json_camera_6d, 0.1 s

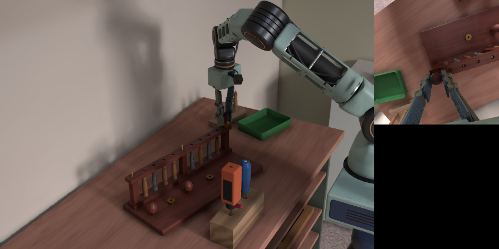R 125 -25 1653, 4 88 48, -74 35 -57, 26. Base. Camera 938, -4 -88 -48
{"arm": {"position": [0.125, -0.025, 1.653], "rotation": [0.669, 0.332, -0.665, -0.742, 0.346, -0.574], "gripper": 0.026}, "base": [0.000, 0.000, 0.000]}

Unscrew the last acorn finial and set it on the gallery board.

{"arm": {"position": [0.125, -0.025, 1.653], "rotation": [0.695, 0.320, -0.644, -0.718, 0.357, -0.597], "gripper": 0.017}, "base": [0.000, 0.000, 0.000]}
